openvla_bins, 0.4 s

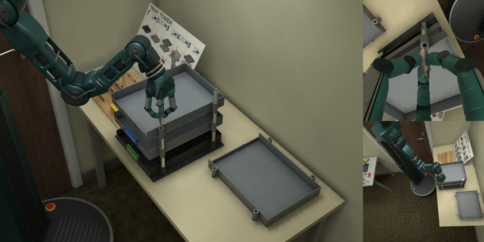R -66 -27 1558, 0 72 69, -88 -33 35, 9, tips 0 -11 152, 12 7 152, -12 7 152. Base. Camera 1363, 0 -73 -68

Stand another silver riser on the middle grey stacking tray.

128 130 130 128 129 132 0 128 128 128 128 128 128 128 129 129 128 128 128
